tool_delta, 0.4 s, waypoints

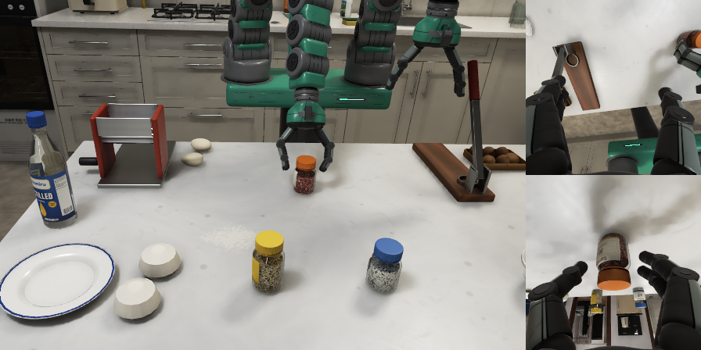R 114 446 873, 0 86 -51, 100 0 1, 72, tips 0 -46 145, 12 44 147, -12 43 146. L 370 255 900, 0 100 0, -99 0 17, 126, tips 0 75 145, 12 -74 147, -12 -74 147. Camera 510, 1 48 88, 100 -3 0

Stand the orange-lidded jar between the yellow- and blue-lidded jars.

R499501523499499499494t500503500i500498500m500498500 L500500500500500500500
